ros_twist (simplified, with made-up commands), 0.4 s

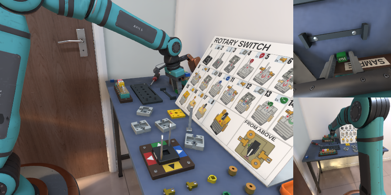R 797 264 798, 25 5 -97, -21 98 0, 36. Camera 488 -516 1119, 17 90 -40, 98 -19 0

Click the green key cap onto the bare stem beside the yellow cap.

twist: {linear: {x: 0.001, y: -0.001, z: 0.003}, angular: {x: 0.00, y: 0.00, z: 0.00}}
gripper: {position: 0.012}
